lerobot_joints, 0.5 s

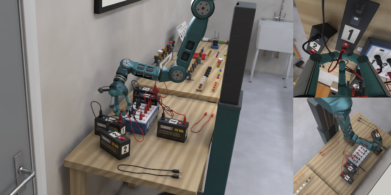R joints -12 8 91 49 -82 129, 398 194 142, -20 25 -95, -37 -91 -16, 13, tips 0 -18 151, 7 4 150, -17 10 150. Torso joints 840. Base. Camera -135 1632 888, 25 -89 -39, -95 -29 6
{"j1.pos": -11.9, "j2.pos": 7.9, "j3.pos": 91.2, "j4.pos": 48.9, "j5.pos": -81.7, "j6.pos": 129.5, "grip.pos": 9, "thumb_x.pos": 0.0, "thumb_y.pos": -17.5, "thumb_z.pos": 150.7, "index_x.pos": 7.0, "index_y.pos": 4.1, "index_z.pos": 150.4, "middle_x.pos": -16.6, "middle_y.pos": 9.6, "middle_z.pos": 150.4, "t1.pos": 840.4, "forward.pos": 0.0, "left.pos": 0.0, "turn_left.pos": 0.0}

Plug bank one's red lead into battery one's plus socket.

{"j1.pos": -25.3, "j2.pos": 3.9, "j3.pos": 104.4, "j4.pos": 26.4, "j5.pos": -78.3, "j6.pos": 139.5, "grip.pos": 15, "thumb_x.pos": 0.0, "thumb_y.pos": -19.9, "thumb_z.pos": 152.5, "index_x.pos": 16.3, "index_y.pos": 9.8, "index_z.pos": 152.6, "middle_x.pos": -17.0, "middle_y.pos": 9.8, "middle_z.pos": 152.6, "t1.pos": 840.4, "forward.pos": 0.0, "left.pos": 0.0, "turn_left.pos": 0.0}
